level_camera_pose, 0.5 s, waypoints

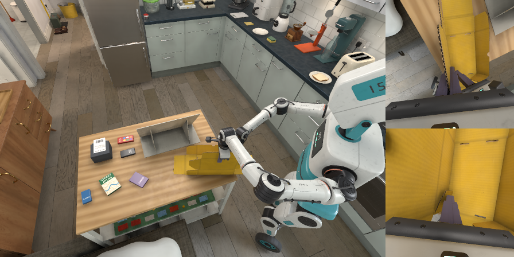R 252 1101 611, -23 90 -37, -1 38 92, 0. L 177 948 571, -1 100 6, -2 -6 100, 3. Base. Camera 1913, 2 76 65, 100 -2 0
R563775403477590463499538592000 L544737393499600506498494600003 B500500500

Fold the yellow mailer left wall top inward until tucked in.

R573761409476593472495527596000 L545741393500600507499493600000
